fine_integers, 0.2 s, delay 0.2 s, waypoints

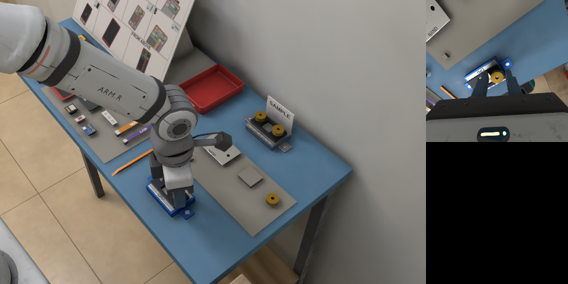R 444 -134 41, -1 0 -100, -53 -85 0, 33. Camera 145 -549 792, 44 47 -76, 73 -69 0
44402,-13392,4133,30202,-8590,-99,3346

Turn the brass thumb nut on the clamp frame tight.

44421,-13386,4109,29478,-11098,-41,2046
